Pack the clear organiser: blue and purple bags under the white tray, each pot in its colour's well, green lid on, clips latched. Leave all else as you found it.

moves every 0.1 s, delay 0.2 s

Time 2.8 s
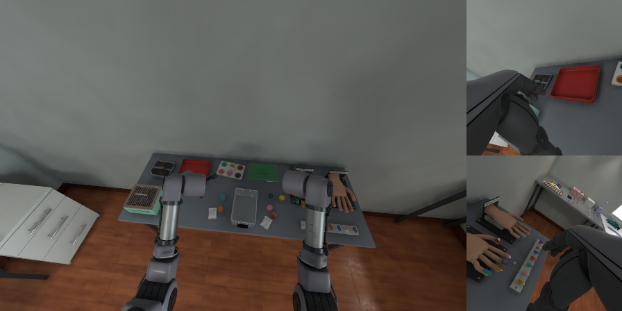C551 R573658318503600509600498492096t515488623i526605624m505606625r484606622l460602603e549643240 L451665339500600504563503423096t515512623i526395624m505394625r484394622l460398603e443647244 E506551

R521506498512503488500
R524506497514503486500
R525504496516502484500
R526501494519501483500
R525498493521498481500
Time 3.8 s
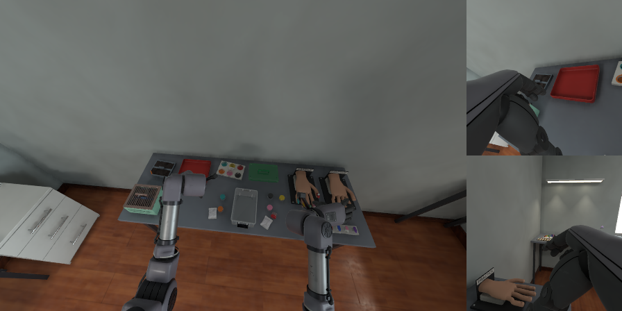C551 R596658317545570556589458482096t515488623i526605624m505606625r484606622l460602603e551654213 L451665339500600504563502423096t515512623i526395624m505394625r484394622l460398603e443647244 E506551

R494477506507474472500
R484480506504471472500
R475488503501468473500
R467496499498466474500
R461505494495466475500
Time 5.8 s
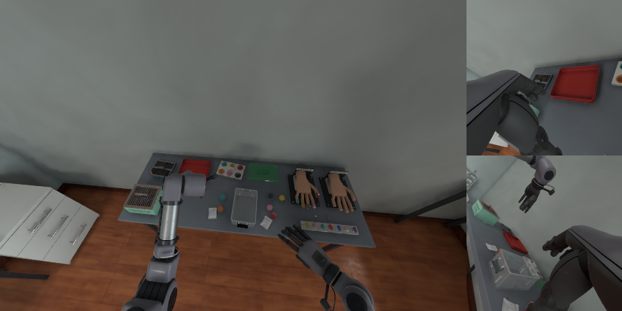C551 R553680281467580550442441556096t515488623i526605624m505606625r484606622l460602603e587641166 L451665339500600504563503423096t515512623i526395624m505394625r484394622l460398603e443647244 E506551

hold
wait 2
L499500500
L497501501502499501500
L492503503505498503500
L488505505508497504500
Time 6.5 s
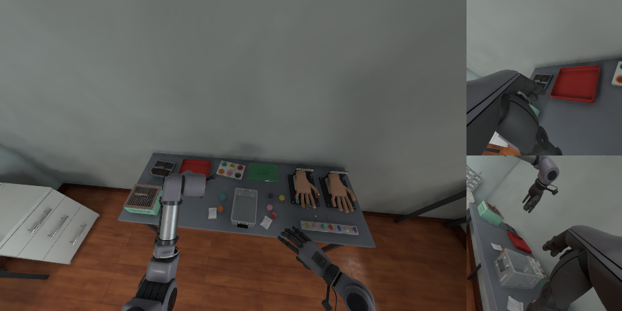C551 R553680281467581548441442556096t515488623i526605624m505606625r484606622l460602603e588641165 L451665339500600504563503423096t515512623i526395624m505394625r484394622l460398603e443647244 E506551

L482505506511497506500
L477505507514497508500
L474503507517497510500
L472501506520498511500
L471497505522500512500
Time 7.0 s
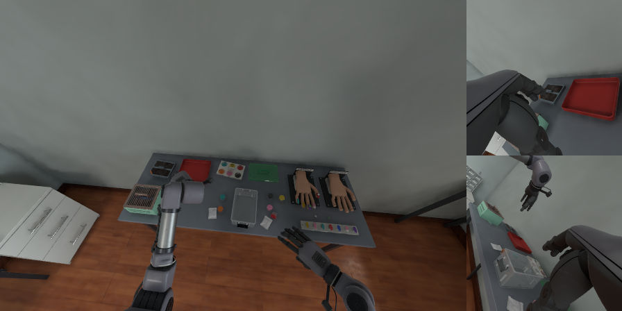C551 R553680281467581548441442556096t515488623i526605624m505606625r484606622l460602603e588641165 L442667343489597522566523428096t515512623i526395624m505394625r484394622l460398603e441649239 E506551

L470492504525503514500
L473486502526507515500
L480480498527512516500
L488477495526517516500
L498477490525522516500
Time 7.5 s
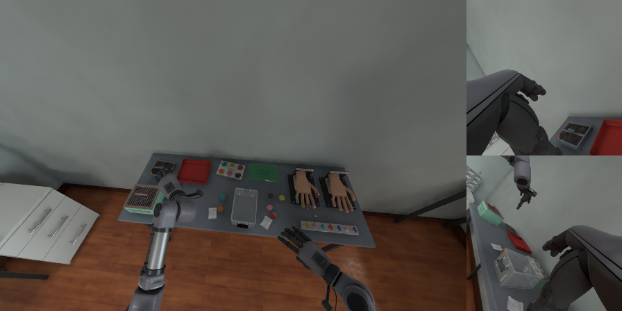C551 R553680281467581548441442556096t515488623i526605624m505606625r484606622l460602603e588641166 L427662346472575560552564444096t515512623i526395624m505394625r484394622l460398603e434654225 E506551

L508480485521527516500
L519487479515531515500
L527496472510535515500
L532507466504536514500
L534517460497536514500
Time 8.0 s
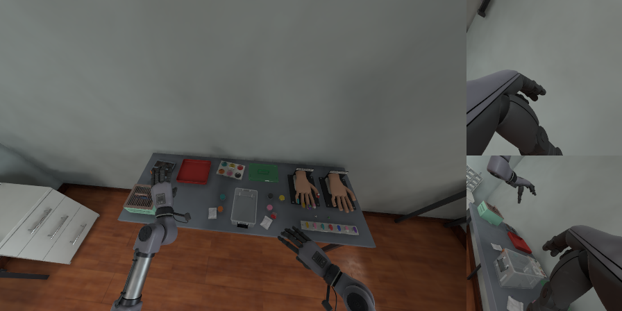C551 R553680281466581548441442556096t515488623i526605624m505606625r484606622l460602603e588641166 L431651340491542590508591459096t515512623i526395624m505394625r484394622l460398603e419654208 E506551

L532524455492535513500e471487475
L526529452488532512500
L521534449485530512500
L514534450484526512500
L507532453483522511500
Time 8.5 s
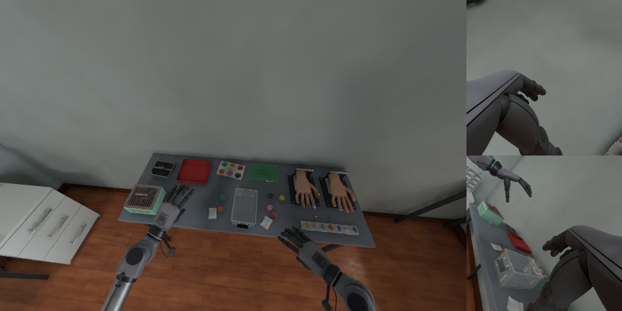C551 R553680281466581548441442556096t515488623i526605624m505606625r484606622l460602603e588641166 L447661320531551580465585460096t515512623i526395624m505394625r484394622l460398603e405648193 E506551

L503527459484517509500
L500523465486514508500
L498517472489510507500
L498511481492507505500
L499506490
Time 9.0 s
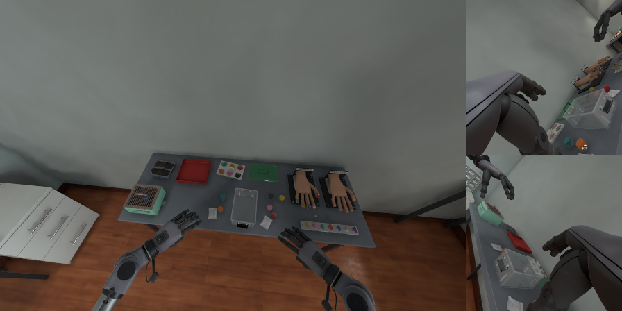C551 R554682282467581548441442556096t515488623i526605624m505606625r484606622l460602603e589643167 L452679298543576549437564457096t515512623i526395624m505394625r484394622l460398603e397644188 E506551

L500502497499501501500
hold
hold
L500500501
B500501500
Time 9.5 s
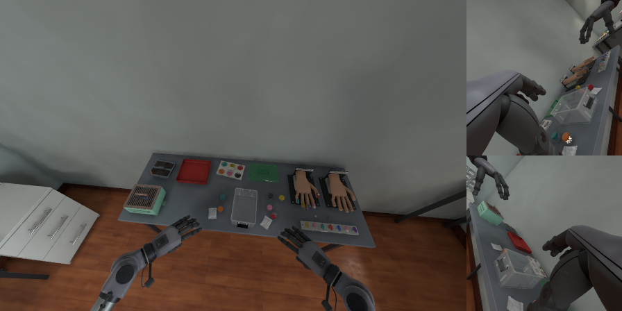C551 R553680281467581548441442556096t515488623i526605624m505606625r484606622l460602603e588641166 L450680291542581541431558457096t515512623i526395624m505394625r484394622l460398603e394641185 E506551

B502505499
B506512497
B510520494
B513528493
B515535491
B519542489
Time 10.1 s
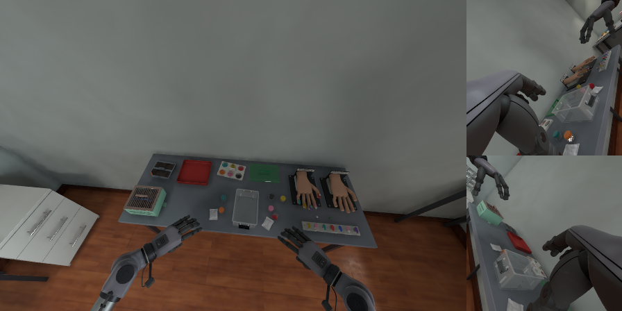C551 R557684280467581549442442557096t515488623i526605624m505606625r484606622l460602603e590645164 L455685292542581541430558458096t515512623i526395624m505394625r484394622l460398603e396645187 E506551

B521547488
B524553487
B526556486
B528560484
B530564483
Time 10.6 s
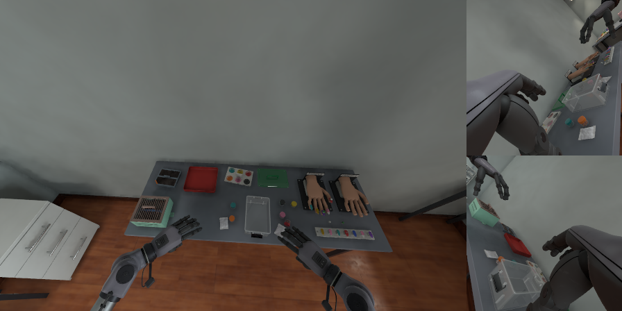C551 R557684282467581549441442557096t515488623i526605624m505606625r484606622l460602603e591645167 L454685293542581541431558457096t515512623i526395624m505394625r484394622l460398603e397645187 E506551

B531566483
B531567483
B532570482
B531567482
B531566482
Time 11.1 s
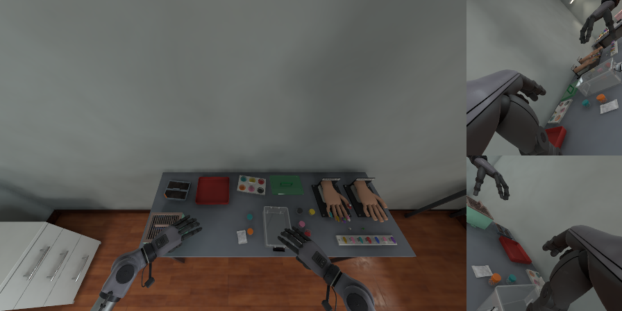C550 R558681283466581548441442556096t515488623i526605624m505606625r484606622l460602603e589642170 L455681293542581541431558456096t515512623i526395624m505394625r484394622l460398603e395642190 E506551

B530565483
B529562484
B527559485
B526555486
B523549487
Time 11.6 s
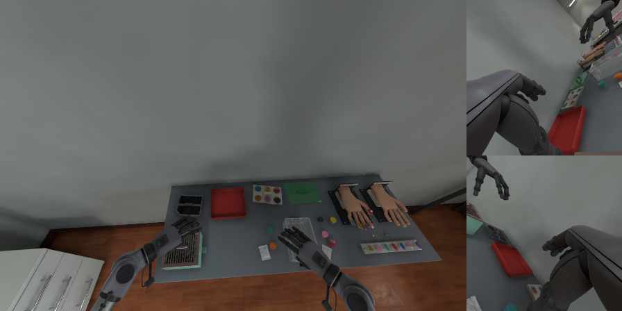C551 R553682282467581549442442557096t515488623i526605624m505606625r484606622l460602603e587643167 L450682293542581541430558457096t515512623i526395624m505394625r484394622l460398603e393643188 E506551

B520543489
B516536490
B514531492
B510523494
B507516496
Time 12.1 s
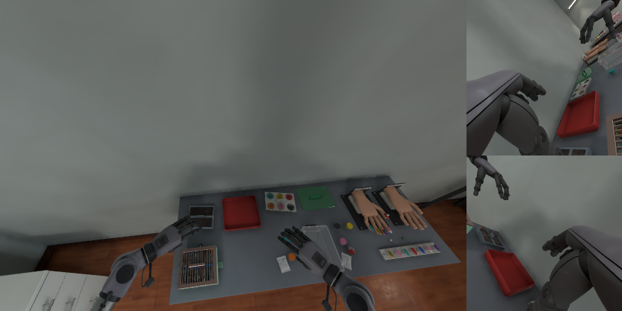C551 R558682283467581548441442556096t515488623i526605624m505606625r484606622l460602603e593643168 L456682293542581541431558457096t515512623i526395624m505394625r484394622l460398603e399643187 E506551

B504509498
hold
hold
hold
hold
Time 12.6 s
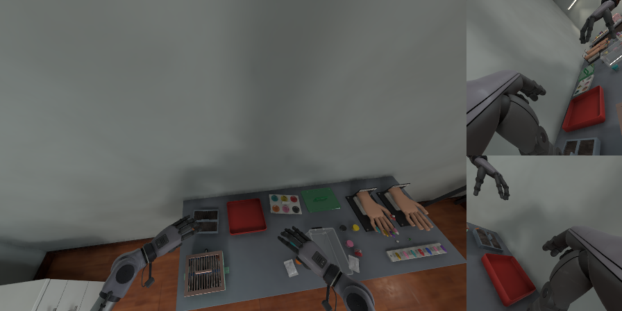C550 R556684281466581548440442555096t515488623i526605624m505606625r484606622l460602603e593645166 L454684290541581542431558456096t515512623i526395624m505394625r484394622l460398603e399645183 E506551

hold
E499503
E494520
E486546
E479567
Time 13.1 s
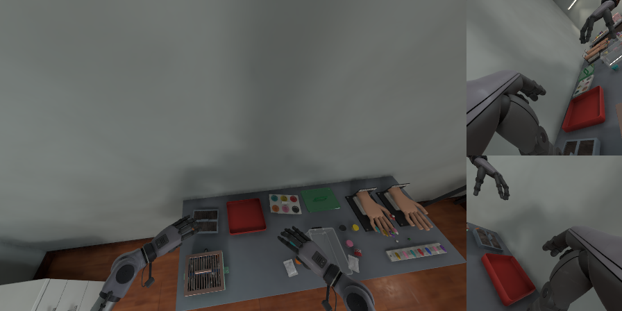C550 R556684281466581548440442555096t515488623i526605624m505606625r484606622l460602603e593645166 L454684290541581542431558456096t515512623i526395624m505394625r484394622l460398603e399645183 E506551

E478569
E484550
hold
hold
hold
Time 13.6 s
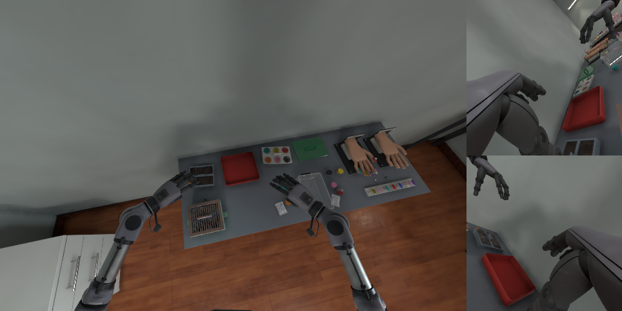C565 R553677291463581545437442551096t515488623i526605624m505606625r484606622l460602603e597637179 L450677293538581545435558451096t515512623i526395624m505394625r484394622l460398603e402637182 E501567

hold
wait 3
Rm500493500r500499500
Rm500467494r502480500l502492504
Rm500444473r504448487l508464505
Ri500499500m500448456r505437457l512440485
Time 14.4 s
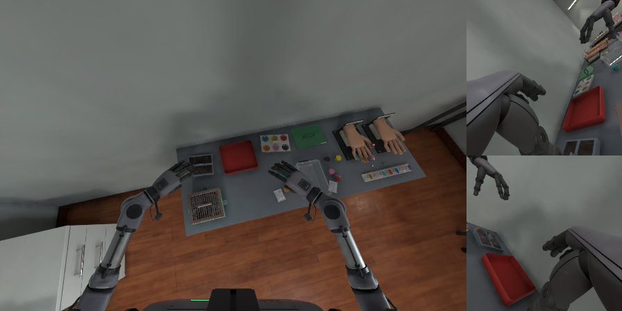C568 R552676293462581545435442550096t515488623i526605624m505602625r484605622l460602603e598636182 L449676293537581545436558450096t515512623i526395624m505394625r484394622l460398603e403636182 E500569

Rm500471460r503457447l511446458
Rm500491477r501484461l505472454
Rm500497492r500499483l501494472
Rm500500495r500500495l500501490
R500501500500499499500t500501500i499494501r500501497l500501496
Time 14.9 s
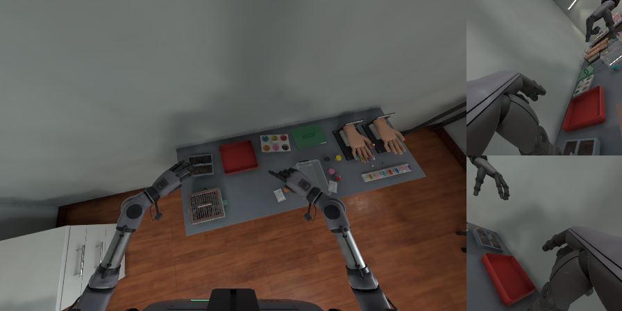C568 R552676293462581545436442550071t515488623i526604624m505543579r489539570l473537566e598636182 L449676293537581545436558450096t515512623i526395624m505394625r484394622l460398603e403636182 E500569

R502507497500496497500t500505501i499491501
R505514495501491494500t500508501i499489501m500500499
R507520493501488491500t500510501i499489500
R507522492502486489500t500511500i499489500
R507523491502485489500t500511500i499489500
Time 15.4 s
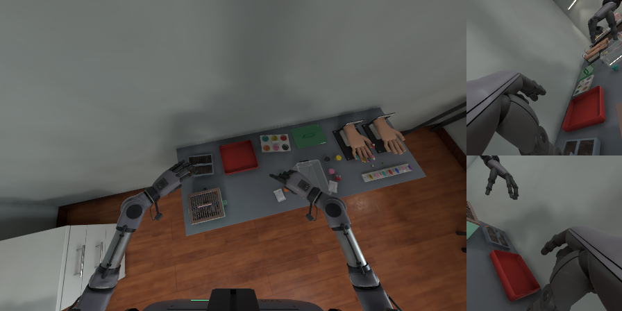C568 R553679292463583542428446544060t515494624i525594626m505544575r489540566l473538560e599636184 L449676293537581545436558450096t515512623i526395624m505394625r484394622l460398603e403636182 E500569

R507523491501486489500t500511500i500494500
R508523492501486489500t500511500i500495500
R507523491501486489500t500505500i500496500
R507523491501485489500t500504500
R507523491501486489500t500499500i500499500
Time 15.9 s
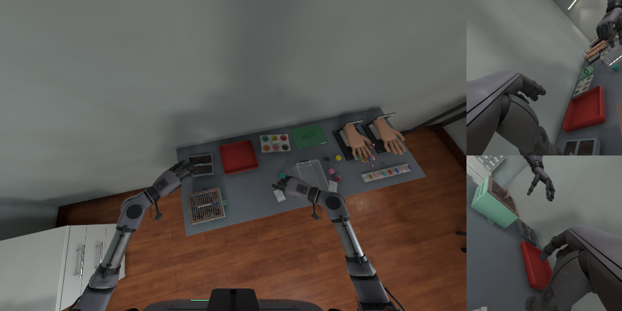C568 R557692287470588537411461522037t515511624i524581626m505544574r489540566l473538560e599638189 L449676293537581545436558450096t515512623i526395624m505394625r484394622l460398603e403636182 E500569

R507524492501486489500t500507500i499493499m500500499r500500499l500500499
R507524491501486489500t500499500i500499500m500500499r500499500
R507523491501486489500t500502500m500499500
R507522491501486489500m500500501
R505521493501489491500l500500501
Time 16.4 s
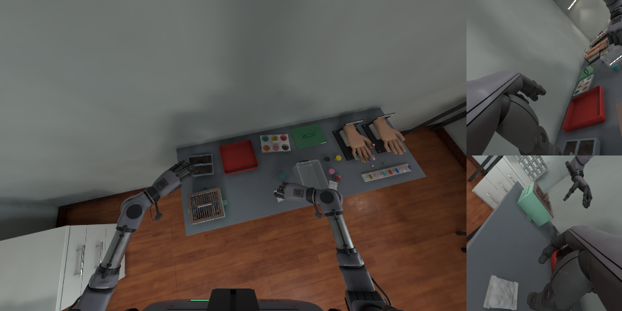C568 R561704283479592532402478497031t515514624i523576625m505544574r489540566l473538559e593642193 L449676293537581545436558450096t515512623i526395624m505394625r484394622l460398603e403636182 E500569

R503518496500492494500r500501500
R502511498
R501504499500499498500
R500501500500500499500
R499500500
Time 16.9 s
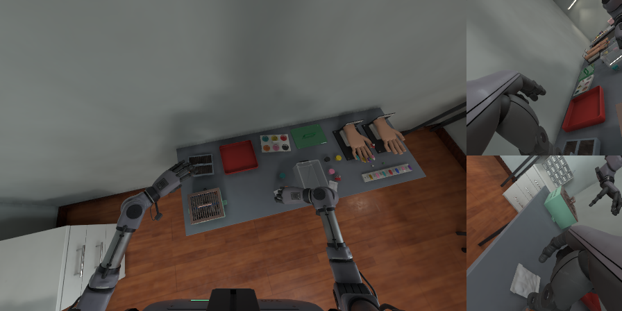C568 R563712280484594531402489482032t515514624i523578626m505544575r489540566l473538560e587645196 L449676293537581545436558450096t515512623i526395624m505394625r484394622l460398603e403636182 E500569

R500501501
R501508500
R501516500
R499517500
R499513501
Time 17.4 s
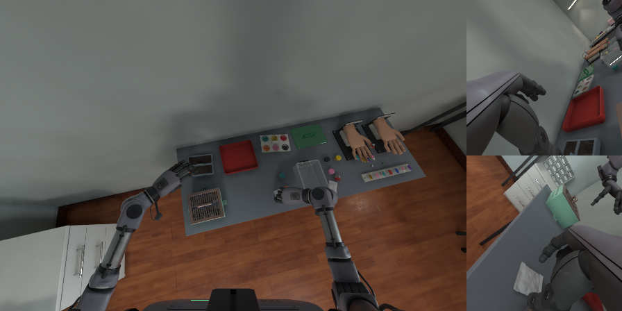C568 R563715280485594531402490482031t515514624i523578626m505544575r489540566l473538560e586645197 L449676293537581545436558450096t515512623i526395624m505394625r484394622l460398603e403636182 E500569

R500508500
hold
hold
Rt501497501
R499503500t501500501i500498500
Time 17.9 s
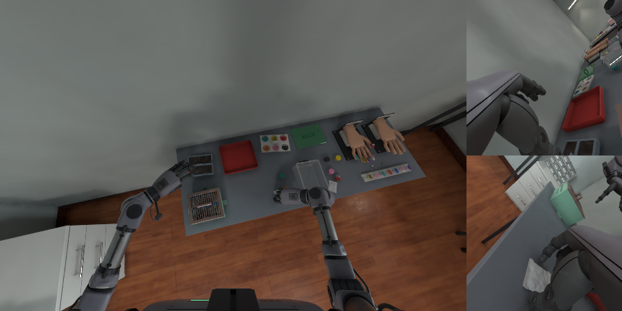C568 R563719280486594531402491482029t514516624i523578626m505544575r489540566l473538560e584646198 L449676293537581545436558450096t515512623i526395624m505394625r484394622l460398603e403636182 E500569

R499502500t501504501i500495500
R499500500
Rt501505500i500495500
Rt501505500i500495500
Rt501505500i500495500
Rt501505500i500495500
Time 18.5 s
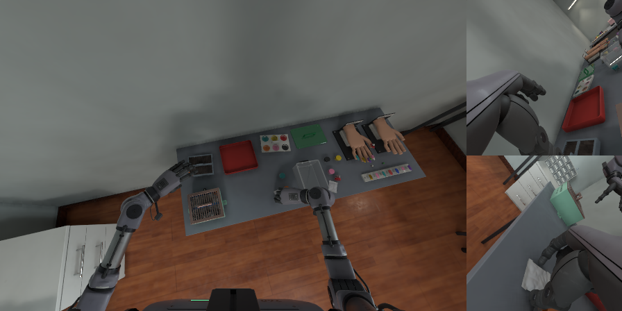C568 R563718280486594531402491482024t514519625i523572626m505544575r489540566l473538560e584646198 L449676293537581545436558450096t515512623i526395624m505394625r484394622l460398603e403636182 E500569

Rt501506500i500495500
Rt501506500i500495500
Rt500506500i499495500
Rt500506500i499495500
Rt500506500i499495500
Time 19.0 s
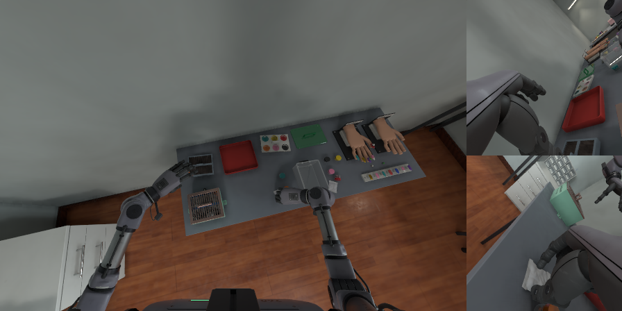C568 R563718280485594531402490482013t515526625i522565626m505544575r489540566l473538560e584646198 L449676293537581545436558450096t515512623i526395624m505394625r484394622l460398603e403636182 E500569

Rt500506500i499494500
Rt500506500i499494500
Rt500506500i499494500
Rt500507499i499493499
Rt501508499i499492499
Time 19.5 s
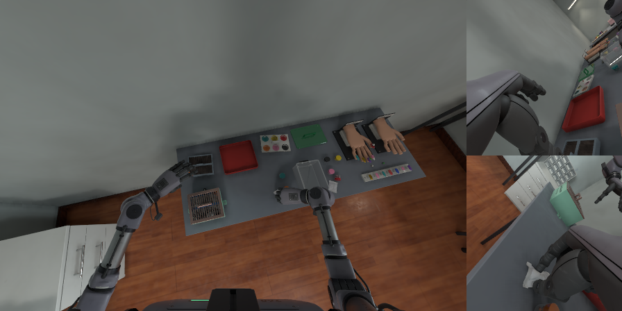C568 R563719280485594531402490482002t514533625i521558626m505544575r489540566l473538560e584646198 L449676293537581545436558450096t515512623i526395624m505394625r484394622l460398603e403636182 E500569

Rt501508499i499492498
R500499500t502505499i500494498
R500489500t502511497i499489496m500500498r500500498l500500498
R500476500m500500497r500500497
R502466501m500500497l500500497
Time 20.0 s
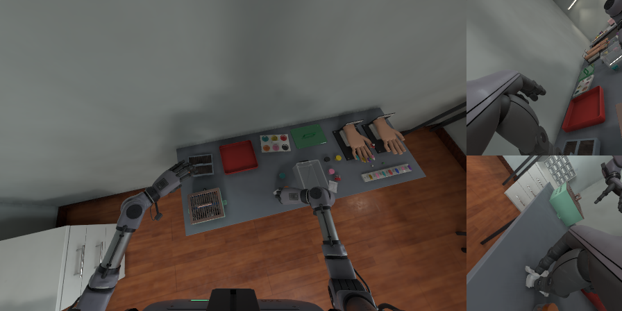C568 R563718280485594531402490482000t514536626i521555627m505544575r489540566l473538560e585646198 L449676293537581545436558450096t515512623i526395624m505394625r484394622l460398603e403636182 E500569

R504464503500501500500i499491497m500500497r500500497
R509464508501503501500m500500497r500500497l500500498
R516465513501506501500m500500497l500500498
R526472521502509501500m500500497r500501497l500500498
R532481527502511501500m500500497l500501498
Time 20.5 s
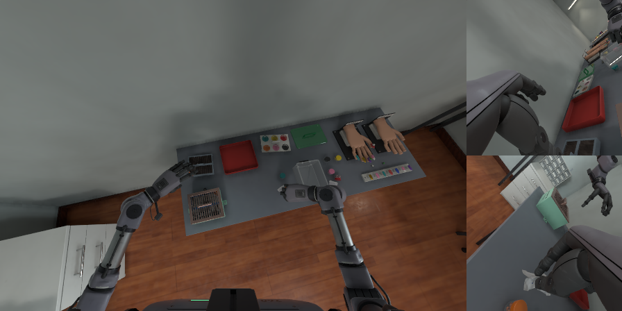C568 R566701282486594532402490485000t513538625i521552626m505544570r489540561l473538556e593642195 L449676293537581545436558450096t515512623i526395624m505394625r484394622l460398603e403636182 E500569

R536491531502512500500
R538497533503513500500l500501499
R540500534503514500500
R540501533503514500500
R540502533503514500500
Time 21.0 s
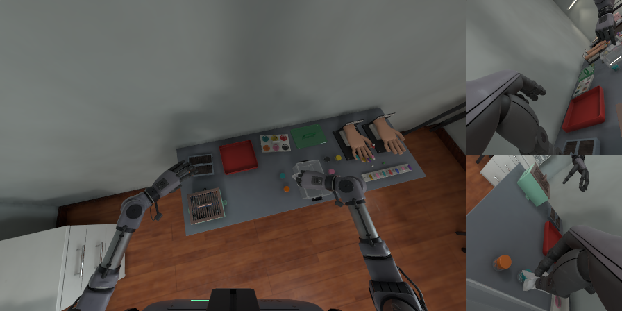C568 R583694297492592537401489505000t512538625i521552626m505544566r488541559l473539554e608634201 L449676293537581545436558450096t515512623i526395624m505394625r484394622l460398603e403636182 E500569

R537505532503513500500
R525512522502509500500
R513518512502505500500
R504515503
hold
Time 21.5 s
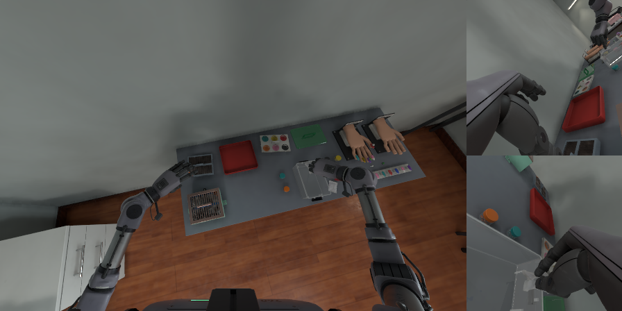C568 R601697312499591542404488525000t512538625i521551626m505544566r488541559l473539554e610632212 L449676293537581546436558450096t515512623i526395624m505394625r484394622l460398603e403636182 E500569

hold
hold
hold
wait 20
R501512496
R502524493499500499500
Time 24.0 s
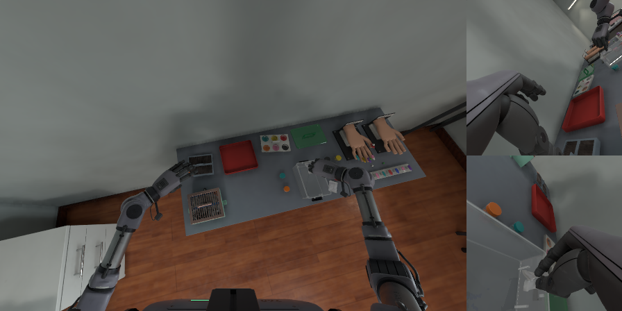C568 R601699312500590543404488526000t512538625i521552626m505544566r488541559l473539554e608634213 L449676293537581545436558450096t515512623i526395624m505394625r484394622l460398603e403636182 E500569

R501533494
R499532498
R499527500
R500521500
R500512500
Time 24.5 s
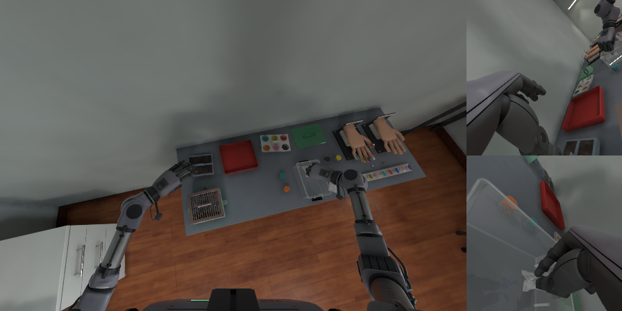C569 R602709310501591542404489526000t512538625i521552626m505544566r488541559l473539554e604637216 L449676293537581545436558450096t515512623i526395624m505394625r484394622l460398603e403636182 E500569

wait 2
R501501499
hold
Rt503502499i500499499m500500502r500500501l500500501
Rt503492500i501510501m500500505r500499505l500499504
Rt503485500i502518500m500500506r500499506l500499505
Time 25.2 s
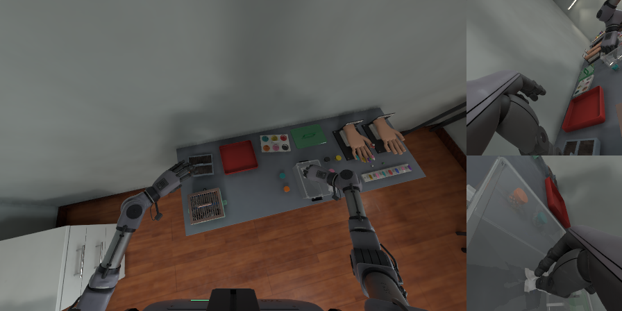C568 R602716310501591542404489526000t512538625i521552626m505544566r488541559l473539554e601638219 L449676293537581545436558450096t515512623i526395624m505394625r484394622l460398603e403636182 E500569

Rt502483500i502519500m500500506r500499505
Ri502515499r500500503l500500502
Rt500495500i500505500
Rt500499500r500500501
Ri500498500
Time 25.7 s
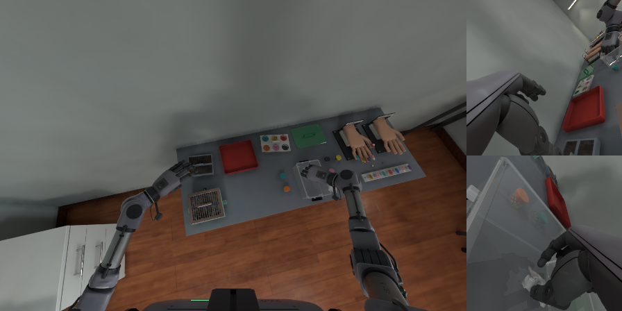C568 R602717310501591542404489526019t515523625i523570626m505543574r489540565l473538559e601638219 L449676293537581545436558450096t515512623i526395624m505394625r484394622l460398603e403636182 E500569

Rt500501500
hold
hold
R500486500
R501471500500501500500
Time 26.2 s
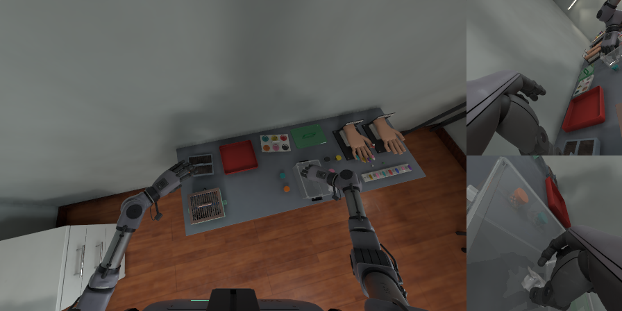C568 R602717310501591542404489526020t515522625i523570625m505543574r489540566l473538559e601638219 L449676293537581545436558450096t515512623i526395624m505394625r484394622l460398603e403636182 E500569

R506462498
R510461495500502501500
R519462491499504501500
R529470485498505501500
R540480481497507501500
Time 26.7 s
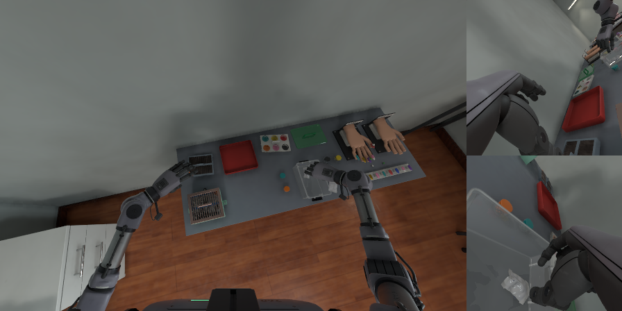C568 R604703310502591542404489528020t515522625i523570625m505543574r489540566l473538559e609633212 L449676293537581545436558450096t515512623i526395624m505394625r484394622l460398603e403636182 E500569

R547491478497508501500
R549502477497509501500
R548512477497509501500
R540527482498508501500
R529539487498505501500
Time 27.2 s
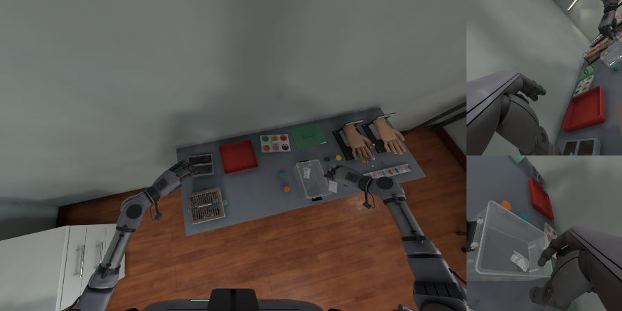C568 R621694301505593537408489538020t515522625i523570625m505544574r489540566l473538559e625617205 L449676293537581545436558450096t515512623i526395624m505394625r484394622l460398603e403636182 E500569

R514541493499503500500
R504534497
R501519499
R500507500
hold
